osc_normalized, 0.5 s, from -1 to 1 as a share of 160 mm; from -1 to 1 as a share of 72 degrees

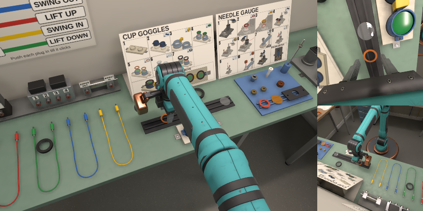R 644 -29 51, 0 0 -100, -100 -6 0, 60. Camera 152 186 821, 56 -21 -80, -30 -95 3

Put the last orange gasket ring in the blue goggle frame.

[-0.005, -0.004, -0.109, 0.000, 0.000, 0.000, -0.09]
